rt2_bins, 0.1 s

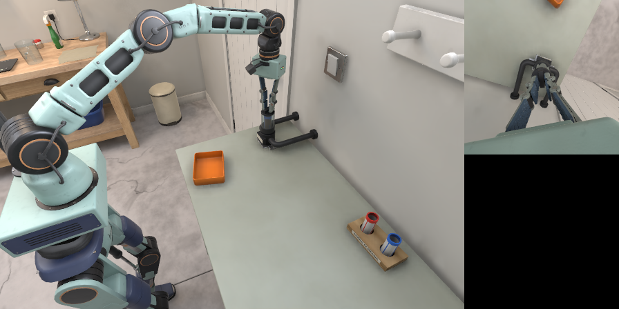R 685 161 171, 0 0 -100, -55 83 0, 16. Base. Camera 304 -581 697, 21 71 -67, 93 -36 -8

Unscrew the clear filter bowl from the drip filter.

0 128 128 129 128 128 170 255 128 128 128
